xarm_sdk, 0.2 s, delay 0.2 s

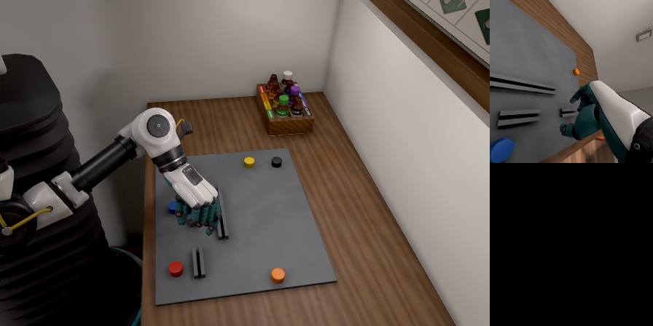R 284 -427 70, -25 -16 -96, 54 -84 0, 31, tips 15 15 124, 15 79 125, 7 44 74, -10 41 66, -21 39 60. Base. Camera 53 -921 735, 43 60 -67, 83 -56 3
arm.set_servo_cartesian([284.4, -427.1, 69.6, 180.0, 17.1, 32.5])
arm.set_gripper_position(279)
arm.move_thumb(14.8, 14.7, 124.4)
arm.move_index(15.2, 78.8, 125.0)
arm.move_middle(6.6, 43.7, 73.7)
arm.move_ring(-9.7, 40.6, 65.7)
arm.move_little(-21.0, 39.1, 59.6)
base.move(0.0, 0.0, 0.0)

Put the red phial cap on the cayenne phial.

arm.set_servo_cartesian([217.0, -467.5, 56.2, 180.2, 18.6, 20.6])
arm.set_gripper_position(282)
arm.move_thumb(14.9, 14.7, 124.4)
arm.move_middle(6.6, 43.7, 73.8)
arm.move_ring(-9.7, 40.6, 65.2)
arm.move_little(-20.7, 39.1, 59.6)
